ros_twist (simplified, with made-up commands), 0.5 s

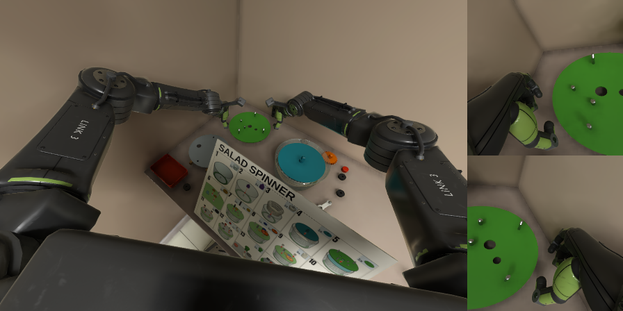R 682 -84 38, -3 16 -99, 99 14 0, 29, tips 16 17 107, 16 78 107, 6 44 74, -10 40 66, -22 39 60. L 656 124 39, 3 -17 -99, -99 -14 -1, 29, tips 16 -17 107, 16 -78 107, 6 -44 74, -10 -40 66, -22 -39 60. Base. Head 9 56. Camera 96 11 609, 55 8 -83, 15 -99 0

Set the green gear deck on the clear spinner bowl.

right_twist: {linear: {x: 0.005, y: -0.002, z: -0.067}, angular: {x: 0.02, y: 0.00, z: 0.00}}
right_gripper: {position: 0.029}
right_thumb: {thumb_x: 0.000, thumb_y: 0.000, thumb_z: 0.000}
right_index: {index_x: 0.000, index_y: 0.000, index_z: 0.000}
right_middle: {middle_x: 0.000, middle_y: 0.000, middle_z: 0.000}
right_ring: {ring_x: 0.000, ring_y: 0.000, ring_z: 0.000}
right_little: {little_x: 0.000, little_y: 0.000, little_z: 0.000}
left_twist: {linear: {x: -0.002, y: 0.005, z: -0.073}, angular: {x: 0.00, y: 0.00, z: 0.00}}
left_gripper: {position: 0.029}
left_thumb: {thumb_x: 0.000, thumb_y: 0.000, thumb_z: 0.000}
left_index: {index_x: 0.000, index_y: 0.000, index_z: 0.000}
left_middle: {middle_x: 0.000, middle_y: 0.000, middle_z: 0.000}
left_ring: {ring_x: 0.000, ring_y: 0.000, ring_z: 0.000}
left_little: {little_x: 0.000, little_y: 0.000, little_z: 0.000}
cmd_vel: {linear: {x: 0.000, y: 0.000}, angular: {z: 0.000}}
head: {pan: 0.00, tilt: 0.00}
